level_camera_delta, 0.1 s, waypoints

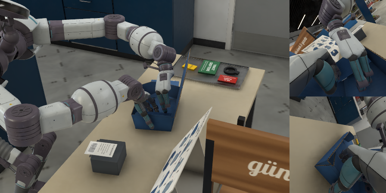R -13 1046 1335, 42 89 -16, 10 13 99, 100, tips 21 -2 153, 30 118 154, 5 117 154. L 50 1004 1342, 14 95 -28, 11 26 96, 0, tips 30 -55 100, 26 -58 153, 8 -55 93. Base. Camera 1084, -3 57 82, 100 4 0

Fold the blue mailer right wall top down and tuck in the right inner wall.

R501500502504498499498t501503500i500500500m500500500 L500504497497500500500t500500500i500500501m500500500 B500500500
